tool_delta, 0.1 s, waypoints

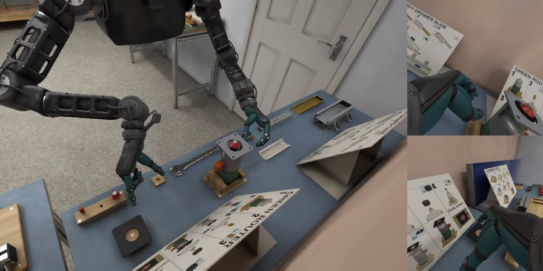R -111 546 327, 51 80 -32, -54 1 -84, 72, tips 15 -12 123, 15 106 124, 6 43 74, -10 40 66. L 224 541 532, -35 47 -81, -91 1 40, 30, tips 15 -24 125, 21 -69 125, 4 -69 125, -12 -70 122. Camera 695, 6 71 71, 100 -9 0

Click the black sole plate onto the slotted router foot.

R475533505488500516499t500500500i500501500m500500500r500500500 L500500500500500500499t500500500i500500500m500501500r500500500
